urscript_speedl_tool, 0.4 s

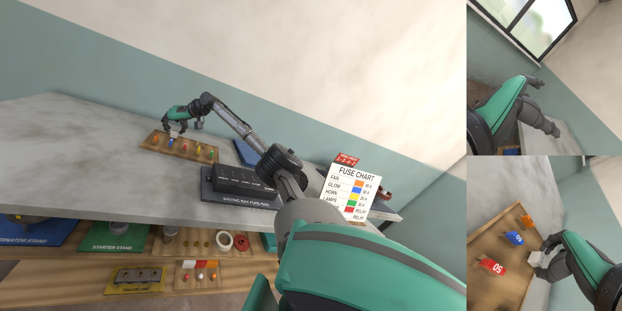R -164 279 647, -7 87 48, -99 -1 -14, 36, tips 15 21 125, 24 72 125, 6 72 126, -10 40 66, -21 39 60. L -364 93 46, -30 2 95, 94 20 29, 96, tips 15 12 123, 24 -105 124, 6 -106 125, -10 -40 66, -21 -39 60. Base. Head -59 14. Camera 1093, 16 42 89, 94 -35 0

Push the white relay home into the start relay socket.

speedl(in_tool([0.009, -0.001, 0.016, 0.00, 0.00, 0.00]), a=5) # right
rq_move(195) # right
set_thumb([0.000, 0.020, 0.000]) # right
set_index([-0.001, -0.015, 0.000]) # right
set_middle([0.000, -0.018, 0.000]) # right
set_ring([0.000, 0.000, 0.000]) # right
set_little([0.000, 0.000, 0.000]) # right
speedl(in_tool([0.000, 0.000, 0.000, 0.00, 0.00, 0.00]), a=5) # left
rq_move(0) # left
set_thumb([0.000, 0.000, 0.000]) # left
set_index([0.000, 0.000, 0.000]) # left
set_middle([0.000, 0.000, 0.000]) # left
set_ring([0.000, 0.000, 0.000]) # left
set_little([0.000, 0.000, 0.000]) # left
set_base([0.000, 0.000, 0.000])
set_head([0.00, 0.00])
